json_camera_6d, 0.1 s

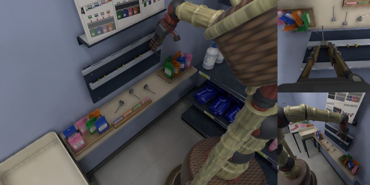R 96 -268 1049, -26 34 91, -75 52 -41, 35. Base. Camera 935, -3 -64 -77
{"arm": {"position": [0.096, -0.268, 1.049], "rotation": [0.603, 0.789, -0.120, -0.755, 0.515, -0.406], "gripper": 0.035}, "base": [0.000, 0.000, 0.000]}

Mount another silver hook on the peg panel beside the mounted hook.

{"arm": {"position": [0.097, -0.267, 1.023], "rotation": [0.613, 0.784, -0.096, -0.740, 0.528, -0.417], "gripper": 0.042}, "base": [0.000, 0.000, 0.000]}
